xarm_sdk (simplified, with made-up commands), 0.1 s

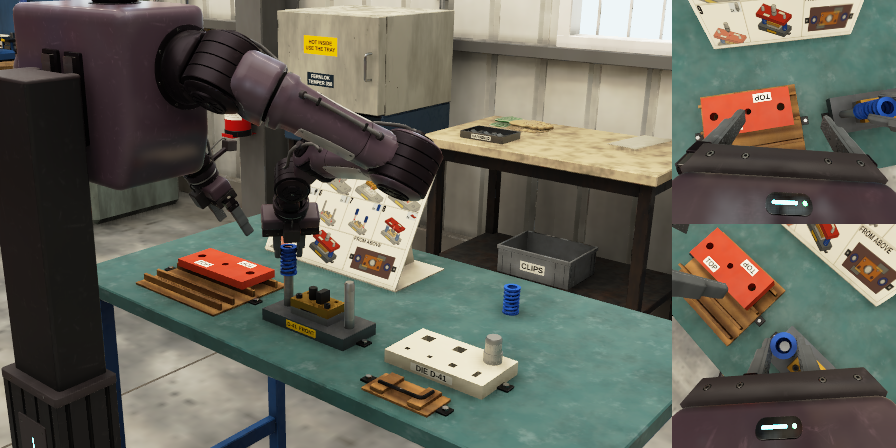R 405 -33 145, 34 39 -85, 75 -66 0, 34. L 412 136 169, 49 -13 -86, -25 -97 0, 110. Base. Camera -762 -1142 724, 73 61 -31, 64 -76 0
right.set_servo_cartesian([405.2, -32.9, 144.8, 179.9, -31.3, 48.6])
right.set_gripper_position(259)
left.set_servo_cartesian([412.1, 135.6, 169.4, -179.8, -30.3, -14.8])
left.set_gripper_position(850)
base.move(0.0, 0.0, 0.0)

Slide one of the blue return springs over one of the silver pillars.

right.set_servo_cartesian([404.0, -33.2, 109.2, 179.9, -31.4, 48.6])
right.set_gripper_position(0)
left.set_servo_cartesian([412.1, 135.4, 169.4, -179.8, -30.3, -14.8])
